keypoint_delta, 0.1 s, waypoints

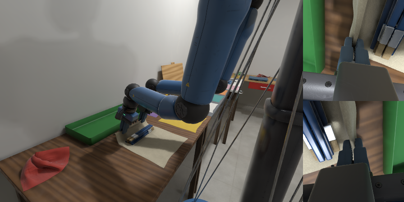R -40 404 848, -24 96 15, -81 -28 52, 8. L -126 403 714, -24 96 15, 80 29 -52, 7. Base. Camera 456, 1 32 95, 100 -4 0

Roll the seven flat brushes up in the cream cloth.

R513500491483495513491494508 L514499493489499505483492509 B500500500
